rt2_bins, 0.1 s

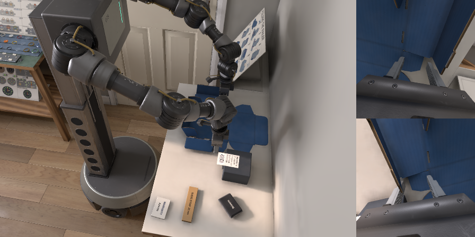R 589 -157 28, 3 8 -100, 3 100 8, 58. L 598 138 30, 2 -8 -100, 3 100 -8, 58. Base. Camera 542 -981 1156, -10 64 -76, 99 16 0

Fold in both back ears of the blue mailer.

0 128 128 128 128 128 128 120 128 128 128 128 128 128 120 128 128 128
